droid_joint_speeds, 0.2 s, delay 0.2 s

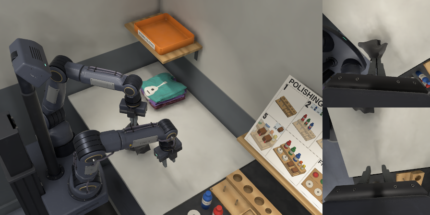R joints 19 0 10 103 -20 69 -94, 385 -341 162, 10 0 -99, 99 0 10, 32. L joints -70 38 -23 70 1 89 94, 339 -127 240, 0 0 -100, 71 -71 0, 2. Torso joints 399. Base. Camera -160 -1043 1404, 40 57 -72, 83 -55 3

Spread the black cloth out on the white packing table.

[0.00, 0.00, 0.00, 0.00, 0.00, 0.00, 0.00, 0.70, 0.22, -0.02, 0.01, 0.25, 0.07, -0.28, -0.23, 0.99, 0.000, 0.000, 0.000, 0.00]
